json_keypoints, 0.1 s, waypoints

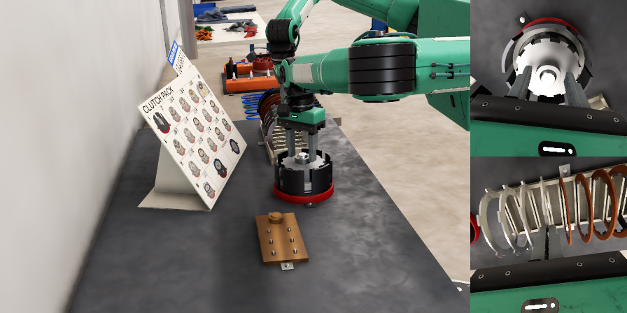R 507 -231 1008, -1 1 -100, -1 -100 -1, 3. L 507 61 961, -1 0 -100, 71 -70 -1, 52. Camera 699 1196 1450, -2 -92 -39, -100 5 -7
{"right": {"points": [507.8, -232.1, 1127.7, 506.9, -219.9, 1007.8, 506.7, -242.4, 1007.6]}, "left": {"points": [509.0, 60.5, 1080.7, 533.0, 35.4, 960.4, 482.0, 85.7, 961.1]}}

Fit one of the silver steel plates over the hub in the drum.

{"right": {"points": [507.0, -231.5, 1153.6, 506.7, -221.1, 1033.7, 506.7, -241.3, 1033.6]}, "left": {"points": [508.4, 55.9, 1112.9, 532.9, 31.3, 992.5, 482.3, 82.0, 993.2]}}
